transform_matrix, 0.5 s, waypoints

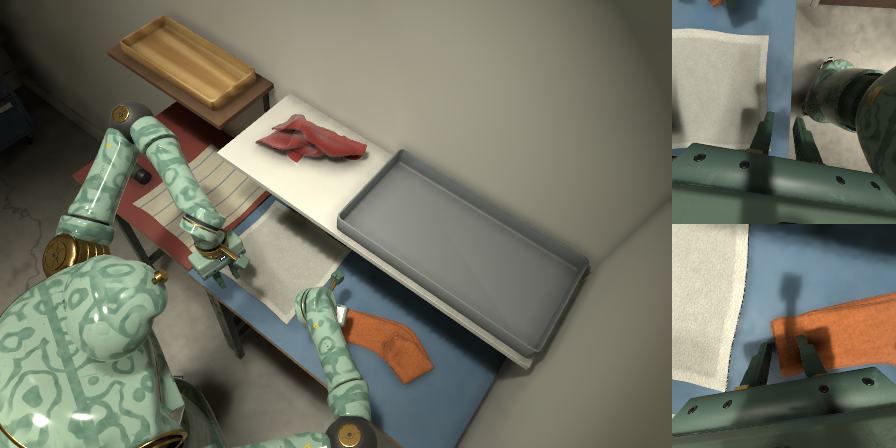R 572 -51 798, 28 15 -95, 69 -72 9, 38. L 391 109 916, 5 -16 -99, -99 -17 -2, 27. Base. Camera 294 -427 1960, 32 43 -84, 85 -52 5
right matrix: 0.671 0.687 0.277 0.572 0.676 -0.721 0.151 -0.051 0.304 0.085 -0.949 0.798; gripper: 0.038
left matrix: 0.164 -0.985 0.049 0.391 -0.973 -0.170 -0.158 0.109 0.164 -0.021 -0.986 0.916; gripper: 0.027
base: 0.000 0.000 0.000

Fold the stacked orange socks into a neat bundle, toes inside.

right matrix: 0.676 0.684 0.274 0.573 0.673 -0.725 0.146 -0.051 0.298 0.086 -0.951 0.793
left matrix: 0.164 -0.985 0.049 0.392 -0.973 -0.170 -0.158 0.109 0.164 -0.021 -0.986 0.916
